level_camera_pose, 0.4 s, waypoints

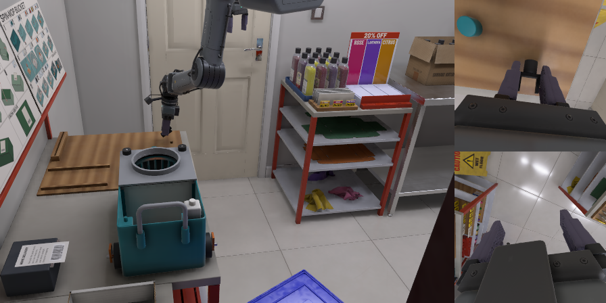R 64 407 2039, 0 100 0, 70 0 72, 94. L -238 739 1526, -16 99 -5, -17 2 99, 33. Base. Camera 795, 2 48 88, 100 -4 0
R516602760500600500570500572094 L441685632484599495483502599033 B500500500

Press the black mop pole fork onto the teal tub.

L441685632493600496476502597021
